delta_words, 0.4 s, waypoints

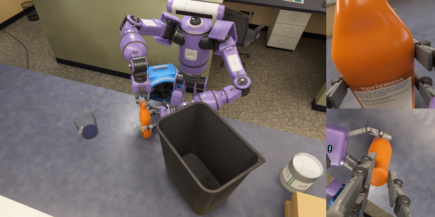R -110 870 845, -1 100 -1, -98 -1 -18, 28. L -111 1013 845, -96 26 -10, -11 0 99, 97. Camera 1124, 0 73 68, 100 0 0

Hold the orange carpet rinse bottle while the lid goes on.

R down 1 away 4 tipaway 1 cw 40 tipright 1 close 27 L right 0 tipaway 0 close 10
